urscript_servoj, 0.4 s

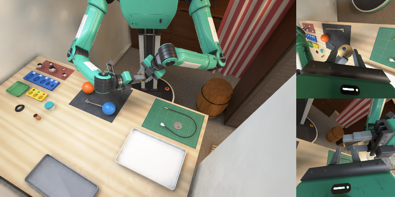R joints 48 25 -45 87 -67 94 -138, 526 -32 230, -55 72 -44, 10 57 81, 30. L joints 51 21 -49 105 -99 95 -142, 507 -13 233, -19 -51 -84, 46 70 -54, 47. Torso joints 767. Base. Camera 1084 31 842, -58 -2 -81, -4 100 0
servoj([0.8352, 0.4280, -0.7935, 1.5192, -1.1663, 1.6432, -2.4103]) # right
rq_move(185) # right
servoj([0.8886, 0.3591, -0.8514, 1.8381, -1.7348, 1.6573, -2.4761]) # left
rq_move(147) # left
set_torso([0.767])
set_base([0.000, 0.000, 0.0000])

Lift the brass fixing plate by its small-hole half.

servoj([0.8340, 0.4244, -0.7959, 1.5204, -1.1683, 1.6394, -2.4085]) # right
rq_move(255) # right
rq_move(169) # left
set_base([0.000, 0.000, -0.0001])
